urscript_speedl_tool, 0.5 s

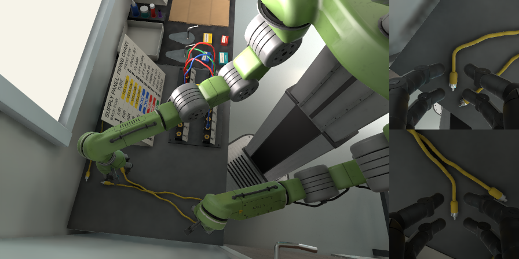R -262 909 207, 3 100 -5, -89 1 -45, 23, tips 19 -19 147, 18 20 147, -18 20 147, -18 -19 147. L 63 909 36, -4 100 -2, -57 0 82, 22, tips 19 19 147, 18 -19 147, -18 -19 147, -18 19 147. Base. Camera 1776, 3 92 39, 100 -3 0

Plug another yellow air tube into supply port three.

speedl(in_tool([-0.002, -0.002, 0.068, 0.00, 0.00, 0.00]), a=5) # right
rq_move(209) # right
set_thumb([0.000, 0.000, 0.000]) # right
set_index([0.000, 0.000, 0.000]) # right
set_middle([0.000, 0.000, 0.000]) # right
set_ring([0.000, 0.000, 0.000]) # right
speedl(in_tool([-0.005, -0.001, 0.064, 0.01, 0.01, -0.02]), a=5) # left
rq_move(211) # left
set_thumb([0.000, 0.000, 0.000]) # left
set_index([0.000, 0.000, 0.000]) # left
set_middle([0.000, 0.000, 0.000]) # left
set_ring([0.000, 0.000, 0.000]) # left
set_base([0.000, 0.000, 0.000])
